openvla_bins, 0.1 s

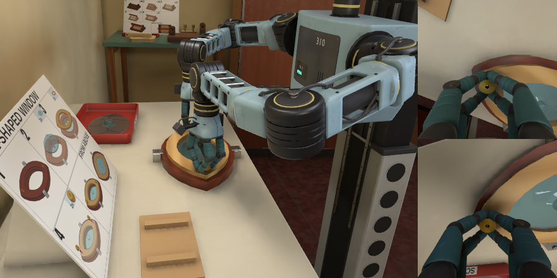R -55 -54 1201, -3 91 40, -5 40 -91, 0, tips 19 -6 131, 19 8 131, -19 8 131, -19 -7 131. L -9 61 943, -3 91 40, -63 -33 70, 0, tips 19 7 130, 19 -9 131, -19 -6 131, -19 7 131. Base. Camera 493, 3 -91 -40

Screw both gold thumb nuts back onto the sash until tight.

128 127 128 127 166 145 0 128 128 128 128 128 128 128 128 128 128 128 128 128 128 128 126 166 145 0 128 128 128 128 128 128 128 128 128 128 128 128 128 128 128
